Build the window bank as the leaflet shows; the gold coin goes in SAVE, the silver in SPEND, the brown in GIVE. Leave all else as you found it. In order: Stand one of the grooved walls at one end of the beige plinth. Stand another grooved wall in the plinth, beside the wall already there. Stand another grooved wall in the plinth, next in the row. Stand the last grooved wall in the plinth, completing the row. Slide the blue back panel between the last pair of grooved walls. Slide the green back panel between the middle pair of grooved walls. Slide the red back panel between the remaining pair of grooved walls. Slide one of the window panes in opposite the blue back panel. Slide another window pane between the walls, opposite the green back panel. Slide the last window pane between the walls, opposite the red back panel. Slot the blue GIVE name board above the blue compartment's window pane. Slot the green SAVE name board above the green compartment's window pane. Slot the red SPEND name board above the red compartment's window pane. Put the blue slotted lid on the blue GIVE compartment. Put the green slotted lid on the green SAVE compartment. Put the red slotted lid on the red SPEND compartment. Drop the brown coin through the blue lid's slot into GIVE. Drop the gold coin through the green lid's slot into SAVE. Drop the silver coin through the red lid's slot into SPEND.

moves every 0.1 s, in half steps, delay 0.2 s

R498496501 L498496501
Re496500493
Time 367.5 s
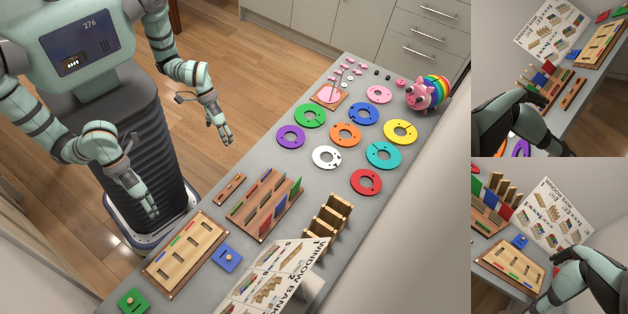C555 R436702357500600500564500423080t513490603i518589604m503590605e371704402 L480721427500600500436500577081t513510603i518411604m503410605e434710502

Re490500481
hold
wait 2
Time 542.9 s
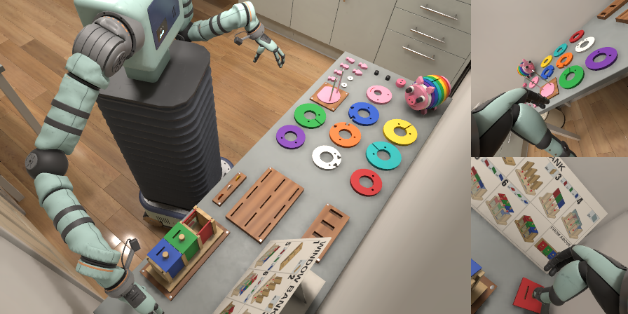C555 R444725295501600502570500428032t513517605i517561606m503562606e382674368 L525721511500600500404500528081t513510603i518411604m503410605e445710547

R494532476498536501500
R493534478498536501500
R493536480500536502500
R496536483500534502500
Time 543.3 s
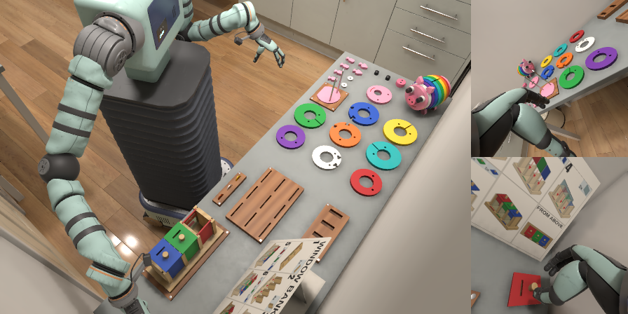C555 R442733289501600501547501411032t513517605i517561606m503562606e388678368 L525721511500600500404500528081t513510603i518411604m503410605e445710547

R499532489498528501500
R499526498498520501500
R500512502
hold
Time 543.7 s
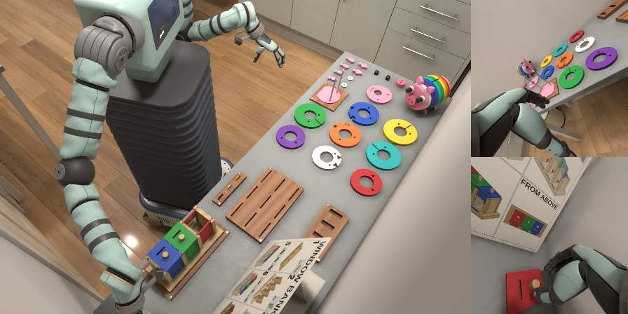C555 R441741285501600501523501403032t513517605i517561606m503562606e396682368 L525721511500600500404500528081t513510603i518411604m503410605e445710547

hold
R496510501t500504500i500495500m500496500
R493524502t500506500i500494500m500494500
R497524503t500506500i500493500
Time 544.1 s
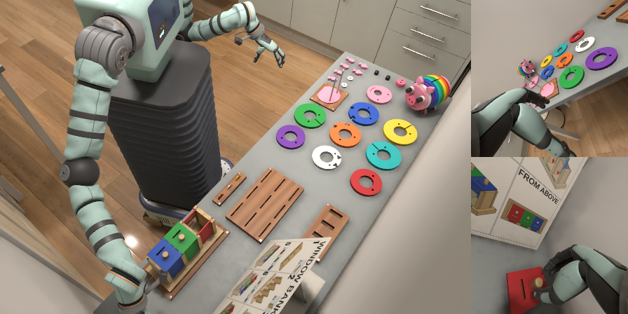C555 R441743285500600500519500402032t513517605i517561606m503562606e398684369 L525721511500600500404500528081t513510603i518411604m503410605e445710547

R500518502t500505500i500493500m500494500
R500508502t500504500i500493500m500494500
Rt500504500i500494500m500494500
Rt500505500m500494500
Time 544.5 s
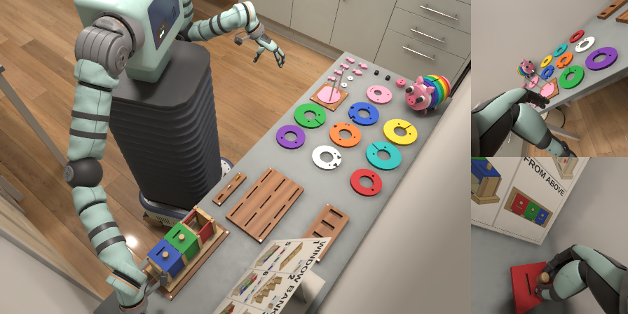C555 R440749285500600500519500402019t513523605i517554606m503555606e400685369 L525721511500600500404500528081t513510603i518411604m503410605e445710547

Rt500505500
R500500502t500503499i500495498m500499499
Rt500506498i500492498m500499499
Rt501509497i500491497m500499499
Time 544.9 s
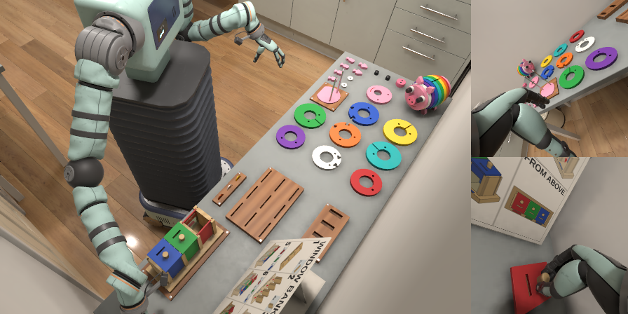C555 R440749285500600500519500402010t513527605i517550606m503548606e400685369 L525721511500600500404500528081t513510603i518411604m503410605e445710547

Rm500499499
Rt501510497i499491497m500498499
hold
Rt501510497
R500496502i500491497
R500478502500496500500
R501458504500490500500
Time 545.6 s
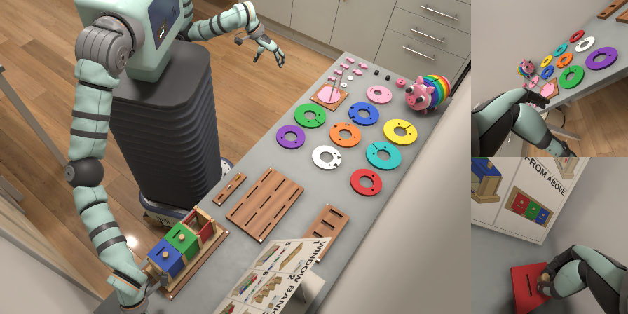C555 R440749285500600500519500402007t513527604i517549606m503546604e400685369 L525721511500600500404500528081t513510603i518411604m503410605e445710547

R506436516502478500500
R514424528501468502500
R521422542501464502500
R524424555503464503500e454476503
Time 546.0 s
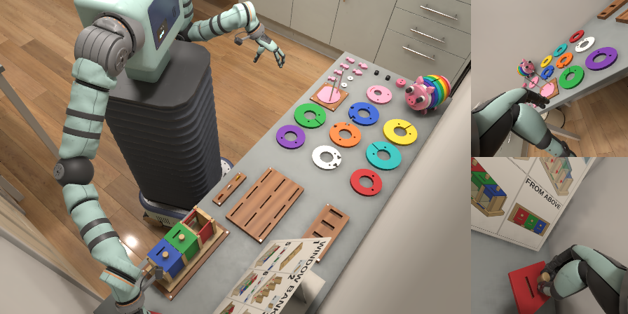C555 R441739287499600501531501405006t512528604i518549606m503546604e394682369 L525721511500600500404500528081t513510603i518411604m503410605e445710547

R527428566503464503500
R532432572504464501500
R536438579504462501500t504509497i499490496
R537444585503462503500
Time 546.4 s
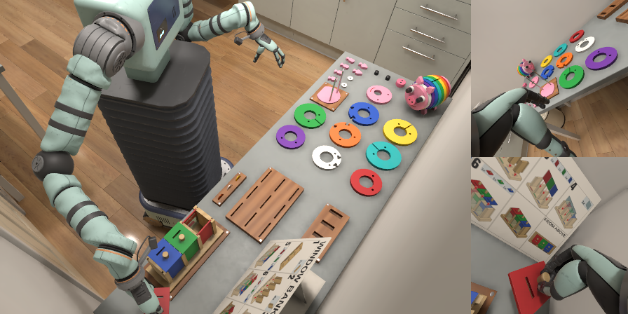C555 R446724299497600501555503417006t512528604i518549606m503546604e384677369 L525721511500600500404500528081t513510603i518411604m503410605e445710547

R536452589504464501500
R537460592502464499500
R537468592502464499500
R535476591503464497500e493496504
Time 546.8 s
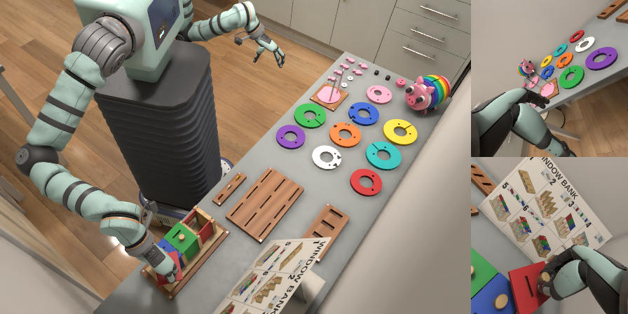C555 R454713318495600501576505435006t513528604i519548606m503546604e376671370 L525721511500600500404500528081t513510603i518411604m503410605e445710547

R534486587503462497500e494504507
R533494582501462496500
R529506575501464496500
R527516566501464496500
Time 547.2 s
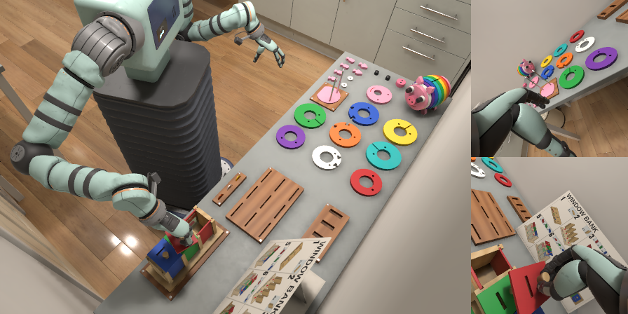C555 R462709337496600500591503459006t513528604i519548606m503546604e374669371 L525721511500600500404500528081t513510603i518411604m503410605e445710547

R524526555501464494500
R517534541503466497500
R508532525502474499500e508520508
R503526511500484500500
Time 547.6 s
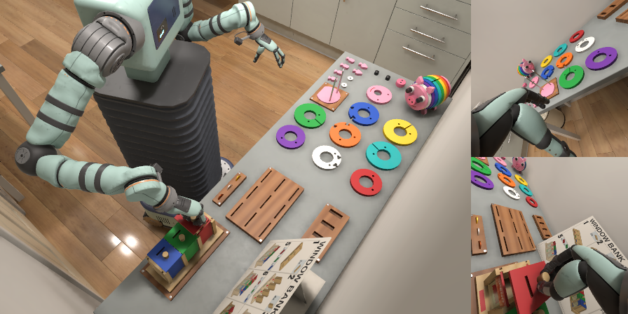C555 R467714350499600500599501485006t513528604i519548606m503546604e374672372 L525721511500600500404500528081t513510603i518411604m503410605e445710547

R501514504
R501502502500498500500
R500496502t504510497
hold
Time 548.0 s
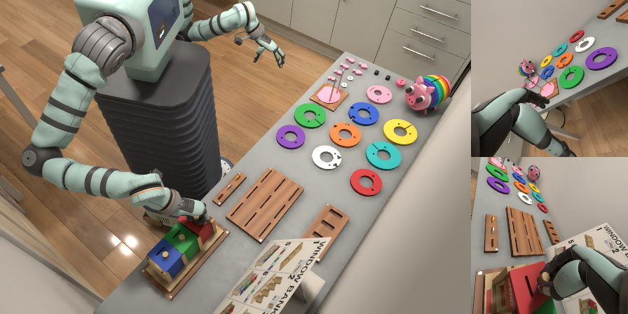C555 R468719352499600500600501496006t513528604i519548606m503546604e376675373 L525721511500600500404500528081t513510603i518411604m503410605e445710547

R500496502500502500500
R500500500501508496500
R500502500503514495500
R502502500503514495500
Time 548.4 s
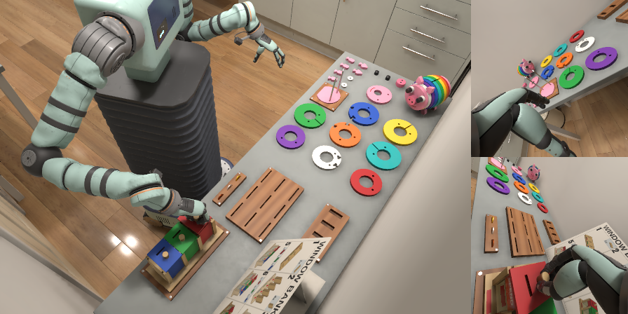C555 R468719352500600501600500495007t514528604i519548606m503546604e376675373 L525721511500600500404500528081t513510603i518411604m503410605e445710547

R502502500503512497500
R502502500500506498500
R501502502
R500504502
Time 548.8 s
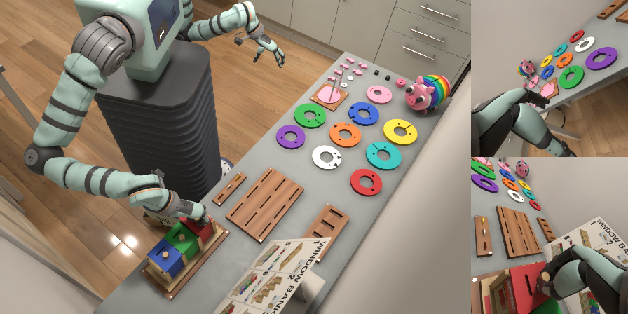C555 R468721352503600503599497485007t514527604i519548606m503546604e375678376 L525721511500600500404500528081t513510603i518411604m503410605e445710547

R500506502
R500506502
R500506502
hold
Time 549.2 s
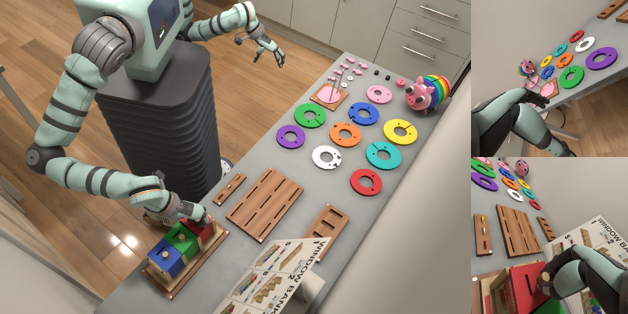C555 R468722352504600503599497485007t514528604i519549606m503546604e375679377 L525721511500600500404500528081t513510603i518411604m503410605e445710547

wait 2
Rt502505499i499495498
R501494502t500499500i500499500
Ri500501500m500501500
R500496502t500499500i500502500m500502500
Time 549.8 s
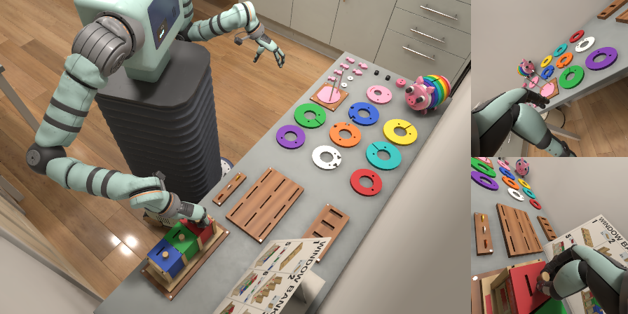C555 R468723352504600503599497485007t514528604i519549606m503546604e375679378 L525721511500600500404500528081t513510603i518411604m503410605e445710547

Rt500498500i500502500m500503500
Rt500497500i500503500m500504500
Rt500492500i500510499m500511501
Rt499494500i499509499m500510501
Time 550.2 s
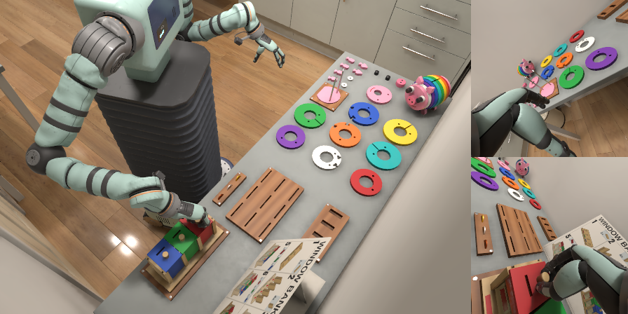C555 R468723352504600503599497485011t514525604i519551606m503547604e375679377 L525721511500600500404500528081t513510603i518411604m503410605e445710547

Rt499497500i499506499m500508501
Rt499499500
R501494502
R500480502
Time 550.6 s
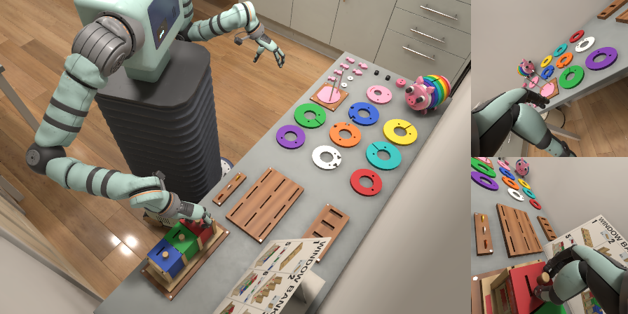C555 R468723352504600503599497485027t513519604i518560605m503558605e375679377 L525721511500600500404500528081t513510603i518411604m503410605e445710547

R500466502
R501464502500502500500
R502472507500504500500
R509490523500510502500
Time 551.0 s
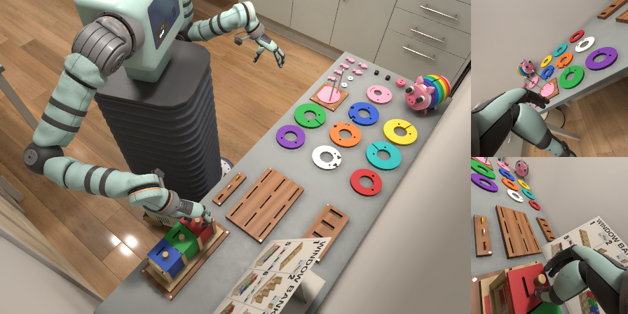C555 R468720352504600503599497485028t513519604i518560605m503559605e375677376 L525721511500600500404500528081t513510603i518411604m503410605e445710547

R517508541500516502500e510530519
R526524562500524502500e520556538
R533536576500530502500e530570553
R534546578500532502500e537578567
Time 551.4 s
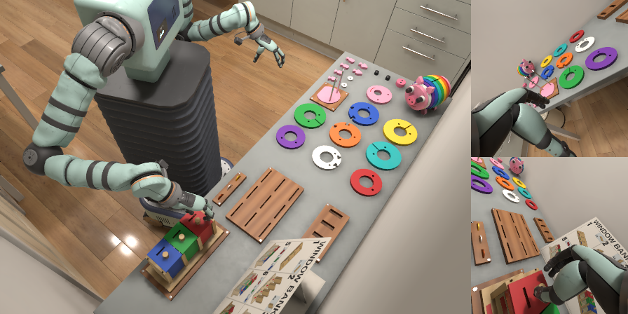C555 R470718356503600502597498478028t513519604i518560605m503559605e375679377 L525721511500600500404500528081t513510603i518411604m503410605e445710547

R532554578500532502500
R527560573499532504500
R523564565497528503500
R516564551498522501500
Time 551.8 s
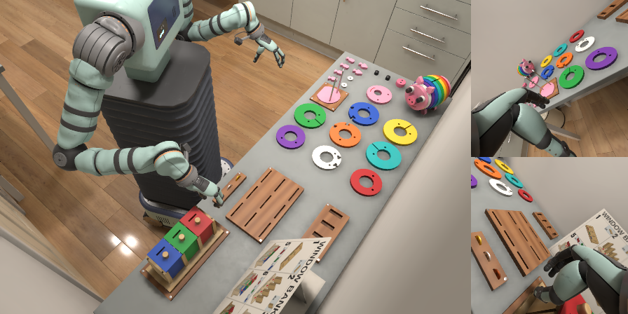C555 R477729373502600501589499455028t513519604i518560605m503559605e383695392 L525721511500600500404500528081t513510603i518411604m503410605e445710547

R509556537500518502500
R505542522500512502500
R501528511500506500500
R500514502
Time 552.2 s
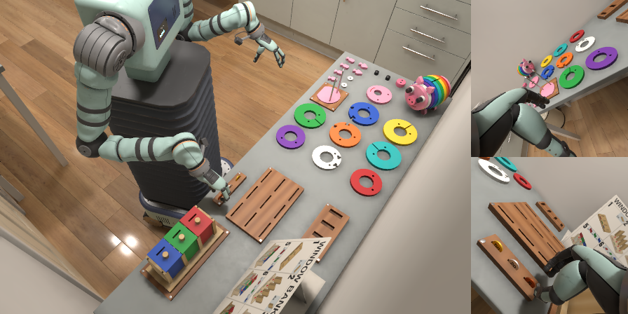C555 R481743384500600500579500439028t513519604i518560605m503559605e389704408 L525721511500600500404500528081t513510603i518411604m503410605e445710547

hold
hold
hold
hold
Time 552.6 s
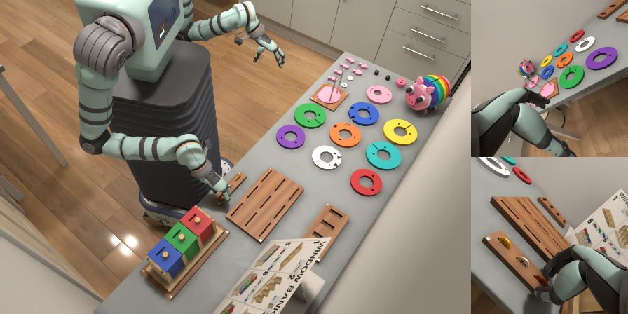C555 R481747386500600500577500437028t513519604i518560605m503559605e390705411 L525721511500600500404500528081t513510603i518411604m503410605e445710547

hold
R500498498
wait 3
R500500500t500506500i500496500m500496500
R500502500
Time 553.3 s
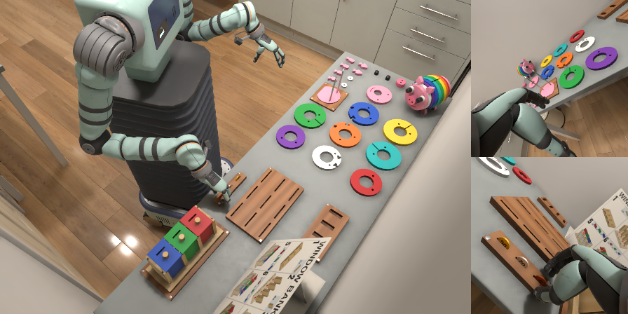C555 R481747385500600500578500437028t513519604i518560605m503559605e390705411 L525721511500600500404500528081t513510603i518411604m503410605e445710547

Ri500496500m500496500
Rt500504500i500496500m500496500
Rt500504500i500496500m500496500
Rt500504500i500496500m500496500
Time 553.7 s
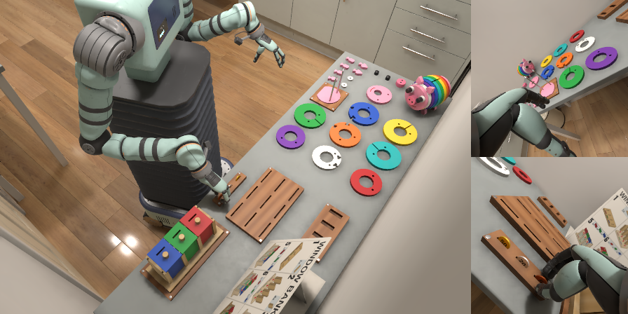C555 R481748385500600500578500437018t513524604i518556605m503555605e390705410 L525721511500600500404500528081t513510603i518411604m503410605e445710547

Rt500504500i500496500m500495500
Rt500504500i500496500m500495500
Rt500504500i500496500m500495500
Rt500505500i500496500m500495500
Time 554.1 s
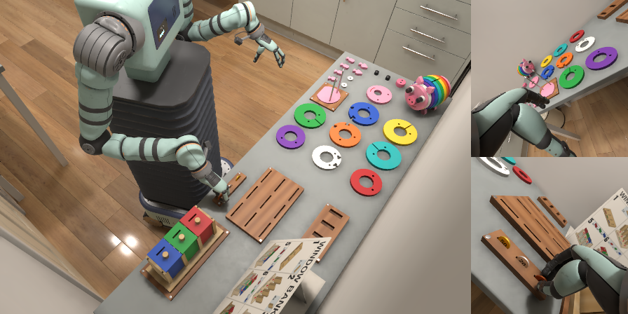C555 R481748385500600500578500437009t513529605i518551605m503550605e390705410 L525721511500600500404500528081t513510603i518411604m503410605e445710547

Rt500505500i500496500m500495500
Rt500505500i500495500m500496500
Rt500500499i500495500m500500499
Rt500504499i500499500m500498499
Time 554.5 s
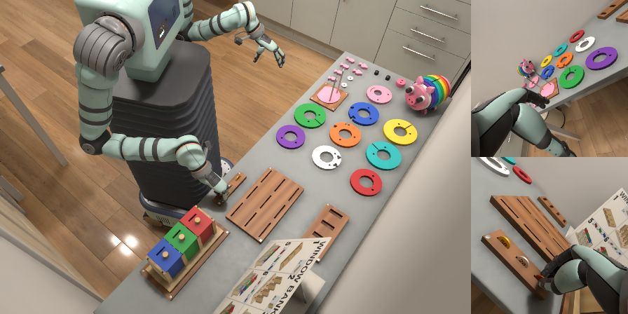C555 R481748385500600500578500437000t513533605i518546605m503545606e390705410 L525721511500600500404500528081t513510603i518411604m503410605e445710547

Rt500508497i499497498m500497498
R500494500t501511497i499497498m500496499
R498478500
R497456497i500495498
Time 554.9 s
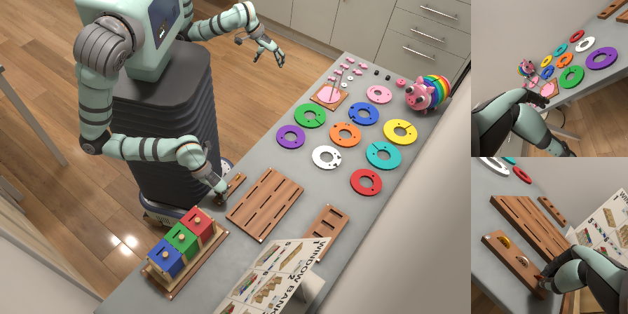C555 R481748385500600500578500437000t513534605i517545605m503544605e390705410 L525721511500600500404500528081t513510603i518411604m503410605e445710547

R491432487499500498500
R482414473497500497500t500508497m501496498
R468416455495502497500e479484470
R459424440495502495500
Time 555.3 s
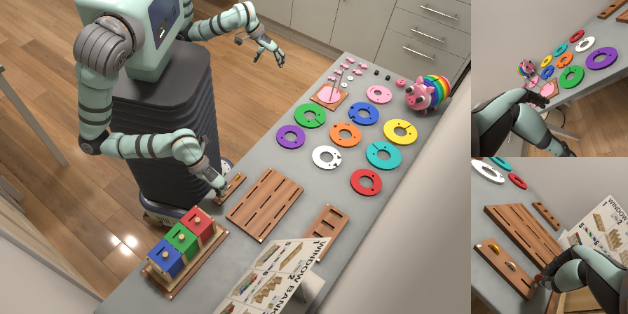C555 R480736383501600500578499437000t513535605i518546605m503544606e390705410 L525721511500600500404500528081t513510603i518411604m503410605e445710547

R455432433495500495500
R449440430495500495500
R446448425493500494500
R445456423493500494500
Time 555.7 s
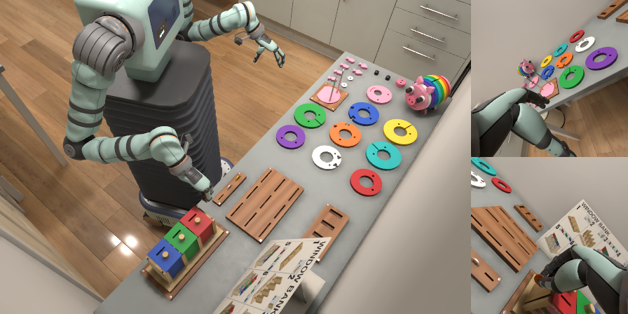C555 R471720370505600496577494437000t513534605i518545605m504544606e383700402 L525721511500600500404500528081t513510603i518411604m503410605e445710547

R441466422495500495500
R440474419493500494500
R438486419494502492500
R439500421494502492500
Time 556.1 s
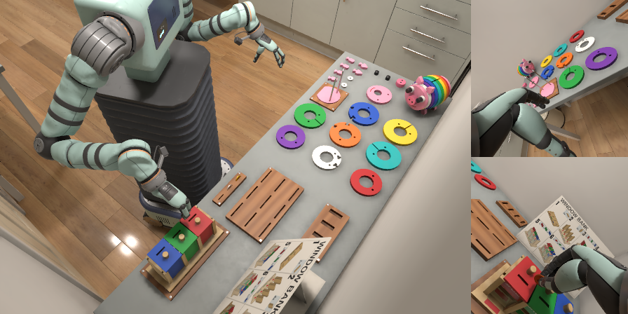C555 R458712352510599493577488437000t513534605i518545605m504544606e370688395 L525721511500600500404500528081t513510603i518411604m503410605e445710547

R446516433
R459526449495502497500e489496512
R477530470e500510516
R492526490496500499500
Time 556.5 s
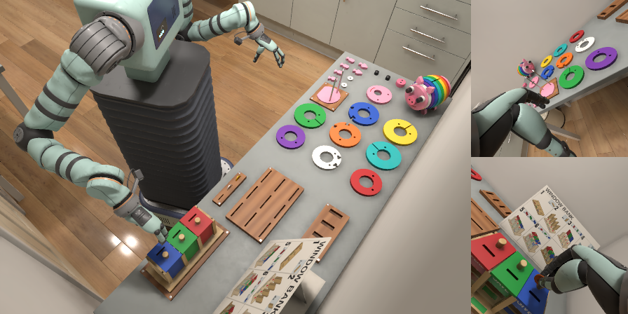C555 R446714335514598489576482437000t513534605i518545605m504544606e362680395 L525721511500600500404500528081t513510603i518411604m503410605e445710547

R498514500498500500500
hold
R501496502
hold
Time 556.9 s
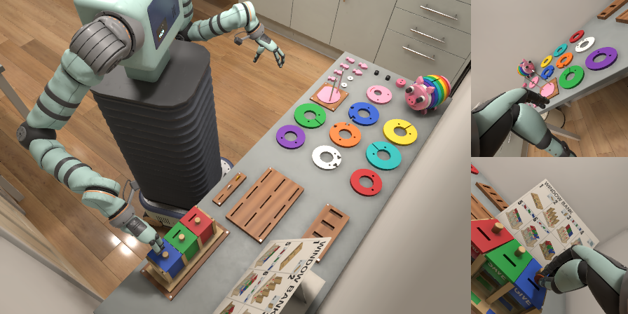C555 R443719332515598487575480437000t513534605i518545605m504544606e362681397 L525721511500600500404500528081t513510603i518411604m503410605e445710547

hold
hold
R503496503
hold
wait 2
